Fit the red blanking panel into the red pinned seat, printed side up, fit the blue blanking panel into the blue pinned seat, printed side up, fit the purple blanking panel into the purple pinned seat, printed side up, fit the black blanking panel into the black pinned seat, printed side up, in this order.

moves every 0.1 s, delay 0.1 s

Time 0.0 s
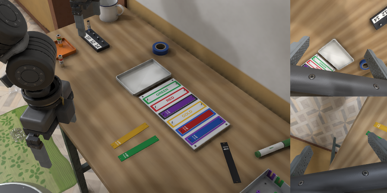C546 R456636350500600500526500597110e414532311 L458635458500600500525500597110e417535495

hold
R500497500 L500497500
R500490500e500491500 L500490500e500491500
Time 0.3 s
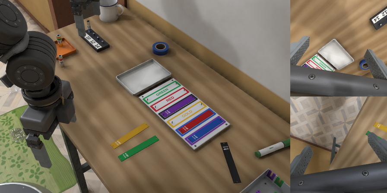C546 R456636350500600500526500597110e414532311 L458635458500600500525500597110e417535495

R500481500e500482500 L500481500e500482500
R499475499e499475500 L499475500e499476500
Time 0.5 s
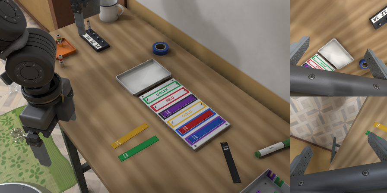C546 R456633350500600500526500597110e413531311 L458632458500600500525500597110e416534495

R499473499e498475500 L499473500e498475499
R499474500e499476500 L499474500e498476499
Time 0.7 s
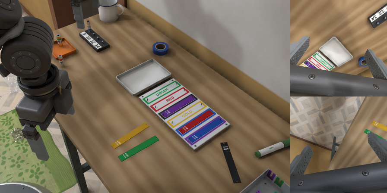C546 R456628350500600500526500597110e413526311 L458627458500600500525500597110e416529495

R500480500e501479500 L500480499e502479500
R500489500e504485501 L500488499e505485501
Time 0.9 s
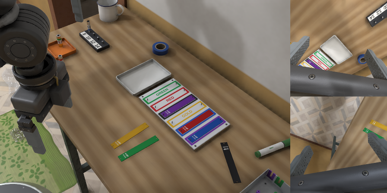C546 R455623350500600500526500597110e413521311 L458621458500600500525500597110e415524495

Le504493501
hold
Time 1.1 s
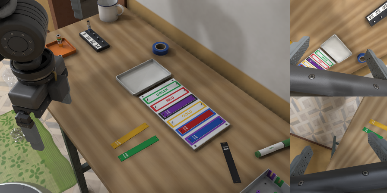C546 R455621350500600500526500597110e414517311 L458619458500600500525500597110e416520495

hold
L500499500
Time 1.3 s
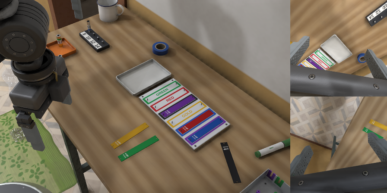C546 R456621350500600500526500597110e414517311 L458620458500600500525500597110e417520496

hold
L501501501500500499460
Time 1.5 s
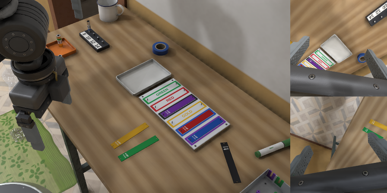C546 R455621350500600500526500597110e414517311 L458620458500600500526500597110e417520496

L507506503498500495460
L515511506496499490460
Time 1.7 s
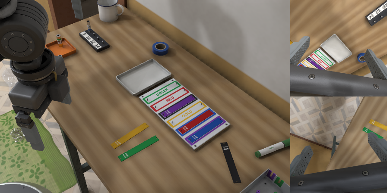C546 R455621350500600500526500597110e414517311 L459620458501600500526500597102e417520496

L521517509495499486460
R500499501 L525520511494499483460
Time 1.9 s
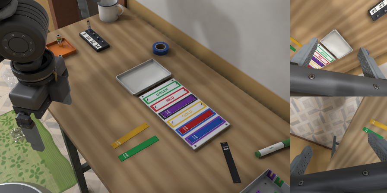C546 R456621349500600500526500597110e414517311 L462623460509600497525501597073e416523499

L528522511494499481466
L529522510494498480500
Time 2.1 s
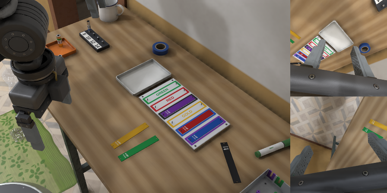C546 R456621350500600500526500597110e414517311 L467627462521598492525503597044e415530505

L529522508494498479500
L529521506494498479500
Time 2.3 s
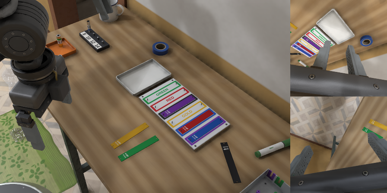C546 R456621350500600500526500597110e414517311 L473632464534593488524503597032e413539512

L530521504495497480500
L531522502496496480500
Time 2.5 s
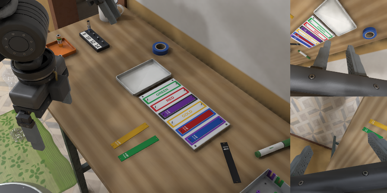C546 R456621350500600500526500597110e414517311 L479636465547587485523504597032e410551519

L534523499497495480500
L536523494497494480500
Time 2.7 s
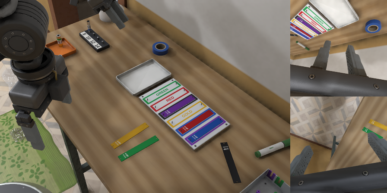C546 R456621350500600500526500597110e414517311 L486641465558580484521504598032e409563523

L538522491498493480500e501586501
L540521488499491480500e501600492
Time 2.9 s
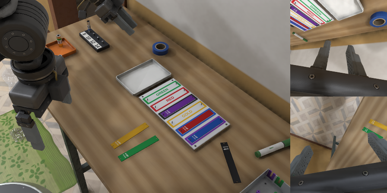C546 R456621350500600500526500597110e414517311 L493645464569571485517504598032e409577525

L545518481500489482500e508611476
L547515475500488484500e513606460
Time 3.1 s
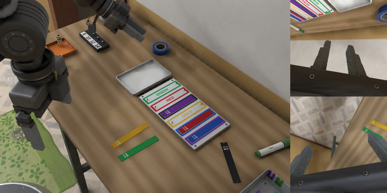C546 R456621350500600500526500597110e414517311 L501650462579561490511503599032e410596524

L548510470501486488500e521592448
L546507468502485491500e529571442
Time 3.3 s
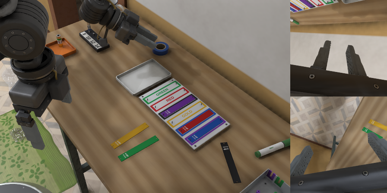C546 R456621350500600500526500597110e414517311 L511653456585553496503502600032e412618516

L545502464503484496500e542547440
L542501463503483500500e554519444
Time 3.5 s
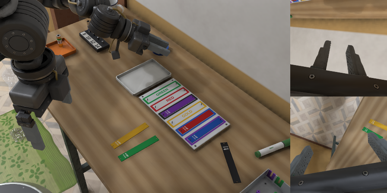C546 R456621350500600500526500597110e414517311 L520654450587549506493501600032e418633505

L539498462502482503500
L535498461501482506500
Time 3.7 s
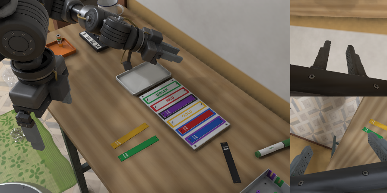C546 R456621350500600500526500597110e414517311 L529654442585550517481499598032e428639493

L529496462500483509500
L523497462499484512500
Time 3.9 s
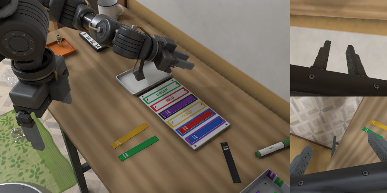C546 R456621350500600500526500597110e414517311 L536654434580554528469497595032e440638481

L516500465497486514500
L511503468494488515500
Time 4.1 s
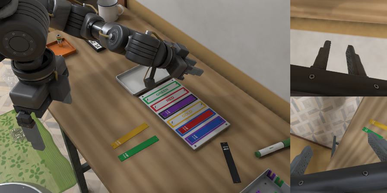C546 R456621350500600500526500597110e414517311 L540654427571561536459495591032e448638467

L505507471492490516500
L501511472491492516500
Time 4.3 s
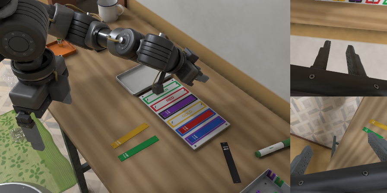C546 R456621350500600500526500597110e414517311 L542655421561569538452494588032e453638454

L497515474490493516500
L494517476488494515500
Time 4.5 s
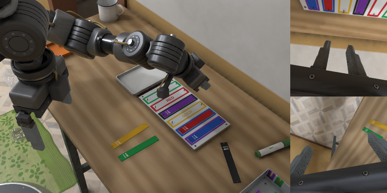C546 R456621350500600500526500597110e414517311 L542657415551578536448494585032e455637443

L491520477488494515500
L489522477487495514500
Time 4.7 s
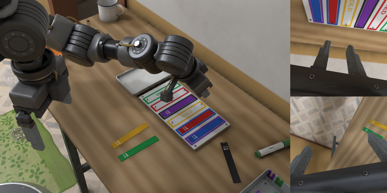C546 R456621350500600500526500597110e414517311 L540661411540586531445496584032e456637435

L488523478487495514500
L487523480488496513500
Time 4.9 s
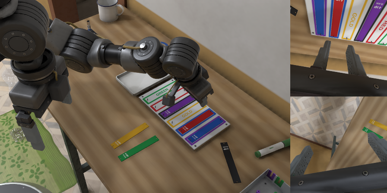C546 R456621350500600500526500597110e414517311 L538666406530592524443497582032e455637428

L489518483490497510500
L491513488492498507500
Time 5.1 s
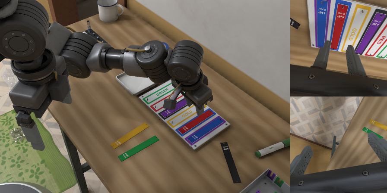C546 R456621350500600500526500597110e414517311 L536670402521596517441498580032e455637423

L495507494
hold
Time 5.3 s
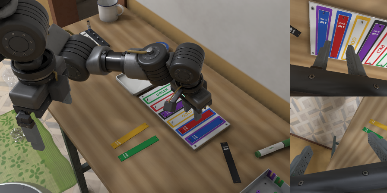C546 R456621350500600500526500597110e414517311 L534673400516598512440500580032e454637420

L500500500500500500500
hold
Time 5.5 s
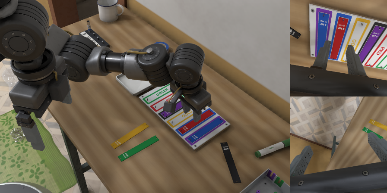C546 R456621350500600500526500597110e414517311 L534673400516598512440500580032e454637420

hold
L501505500
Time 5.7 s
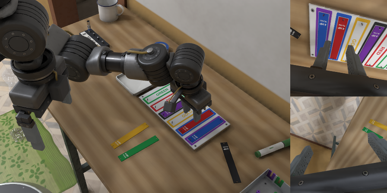C546 R456621350500600500526500597110e414517311 L534673400516598512440500580032e454637420

L502513502500499500500
L503520502
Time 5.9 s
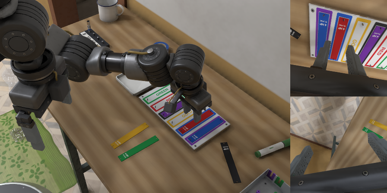C546 R456621350500600500526500597110e414517311 L534674400516598512440500580032e454637420

L503522502
L501518501
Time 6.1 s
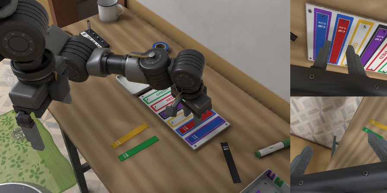C546 R456621350500600500526500597110e414517311 L535679400516598512439500579032e454637420

L500513500
L500507500
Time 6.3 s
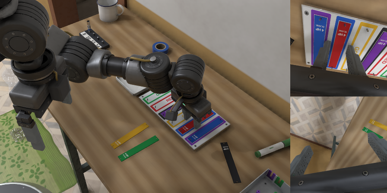C546 R456621350500600500526500597110e414517311 L535682400516598512439500579032e454637420

L500504500
L500502500
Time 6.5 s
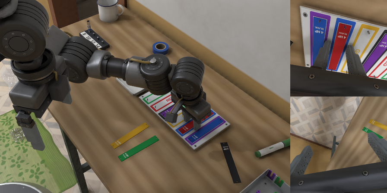C546 R456621350500600500526500597110e414517311 L535684400516598512439500579032e453638419

hold
L500501500500500500468
hold
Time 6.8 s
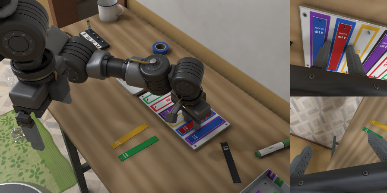C546 R456621350500600500526500597110e414517311 L535684400516598512439500579032e453638419

hold
hold
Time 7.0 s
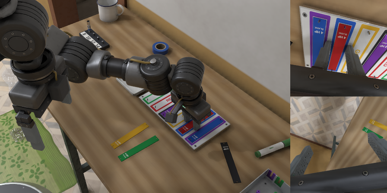C546 R455621350500600500526500597110e414517311 L535684400516598512439500579022e453638419

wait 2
L500500500
L500497500
L500493500
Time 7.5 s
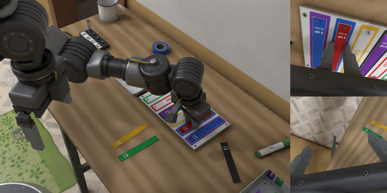C546 R455621350500600500526500597110e414517311 L535684400516598512439500579019e453638419

L500488500
L498485502
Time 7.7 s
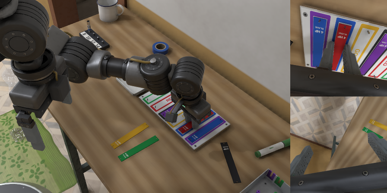C546 R456621350500600500526500597110e414517311 L535683400516598512439500579019e453638419

L493486509
L485490519
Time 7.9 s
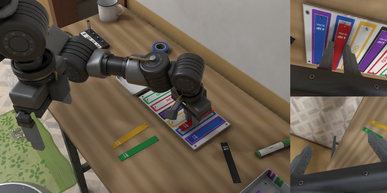C546 R456621350500600500526500597110e414517311 L535680400516598512439500579019e454638420

L476495531
L470498539
